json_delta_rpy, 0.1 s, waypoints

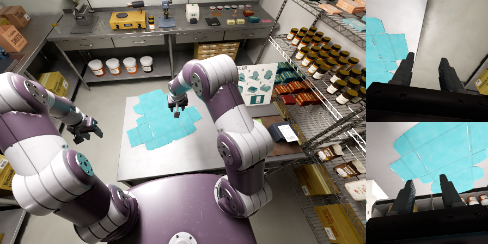R 523 -49 262, 28 1 -96, -2 100 1, 48. L 411 365 265, 6 1 -100, -5 100 0, 48. Base. Head -8 56. Camera 13 -8 890, 55 -8 -83, -14 -99 0

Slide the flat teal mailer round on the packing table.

{"right": {"position": {"x": 55.4, "y": -25.0, "z": -53.4}, "rotation": {"roll": 0.8, "pitch": -4.7, "yaw": 0.3}, "grip": 0.39}, "left": {"position": {"x": 52.7, "y": -21.7, "z": -53.8}, "rotation": {"roll": 0.0, "pitch": -2.0, "yaw": 0.6}, "grip": 0.39}, "base": {"forward": 0.3, "left": 0.6, "turn_left": 0.0}, "head": {"pan": 0.6, "tilt": -0.4}}
